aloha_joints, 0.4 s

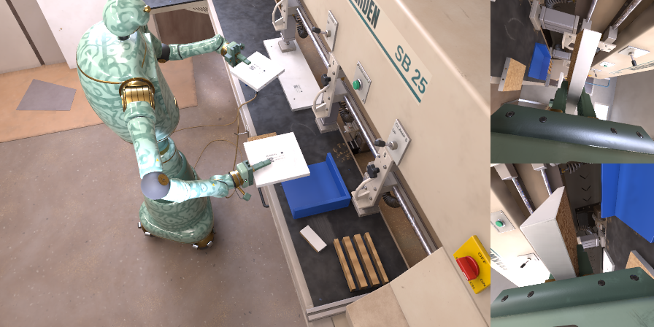R joints -9 79 -35 103 -86 -49 89, 445 -430 1123, 97 23 0, 0 0 -100, 18. L joints 14 23 -15 98 115 -53 -145, 499 100 1167, 48 -88 0, 0 -1 100, 18. Torso joints 516. Base. Camera 202 -1274 2379, 10 57 -82, 97 -24 -4
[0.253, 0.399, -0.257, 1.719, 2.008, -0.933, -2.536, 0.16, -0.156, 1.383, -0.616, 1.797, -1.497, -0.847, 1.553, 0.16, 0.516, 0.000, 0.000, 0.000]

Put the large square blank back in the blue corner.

[0.250, 0.395, -0.244, 1.745, 2.000, -0.935, -2.525, 0.00, -0.184, 1.400, -0.590, 1.818, -1.478, -0.880, 1.556, 0.00, 0.474, 0.000, 0.000, 0.000]
